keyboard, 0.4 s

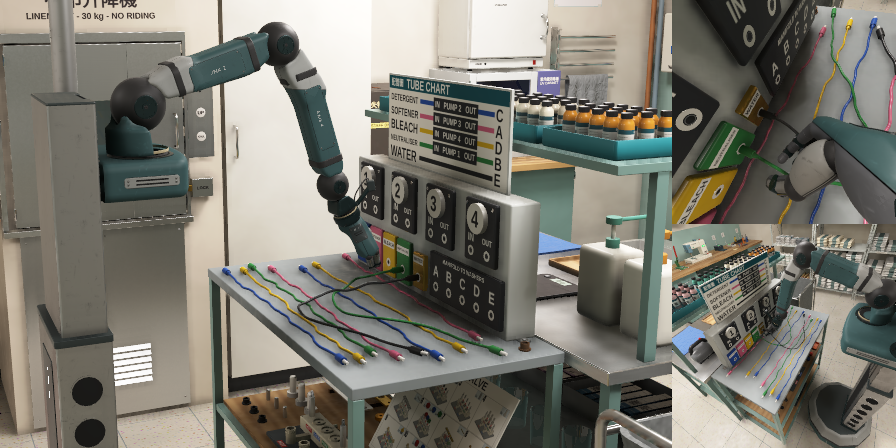R 91 613 2327, 21 63 75, 37 66 -65, 11, tips 15 29 124, 15 65 125, 7 44 74. Camera 707, 0 22 98, 100 0 0

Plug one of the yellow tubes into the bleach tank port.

> a46 r4 w64 k6 q28 l14
